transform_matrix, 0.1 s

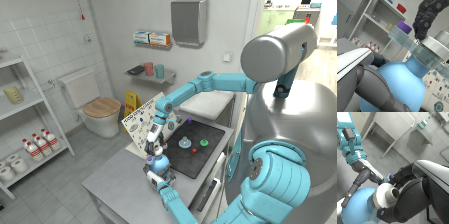R 485 -12 261, -1 -1 -100, 32 95 -1, 50, tips 15 14 125, 24 79 125, 6 78 125. L 484 -5 155, 18 -97 -18, -98 -18 0, 96, tips 16 12 123, 21 -98 125, 4 -102 125. Base. Camera 147 556 936, 34 -75 -57, -93 -37 -7
right matrix: -0.948 0.318 -0.011 0.485 0.318 0.948 -0.009 -0.012 0.008 -0.012 -1.000 0.261; gripper: 0.050; thumb: 0.015 0.014 0.125; index: 0.024 0.079 0.125; middle: 0.006 0.078 0.125
left matrix: 0.030 -0.984 0.178 0.484 -0.173 -0.180 -0.968 -0.005 0.985 -0.001 -0.175 0.155; gripper: 0.096; thumb: 0.016 0.012 0.123; index: 0.021 -0.098 0.125; middle: 0.004 -0.102 0.125
base: 0.000 0.000 0.000

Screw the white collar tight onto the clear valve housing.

right matrix: -0.782 0.623 -0.013 0.485 0.623 0.782 -0.004 -0.011 0.008 -0.012 -1.000 0.261; gripper: 0.035; thumb: 0.015 0.025 0.124; index: 0.023 0.072 0.125; middle: 0.006 0.071 0.124
left matrix: 0.032 -0.984 0.177 0.484 -0.173 -0.180 -0.968 -0.005 0.984 0.000 -0.175 0.154; gripper: 0.082; thumb: 0.015 -0.020 0.127; index: 0.020 -0.071 0.126; middle: 0.004 -0.085 0.125
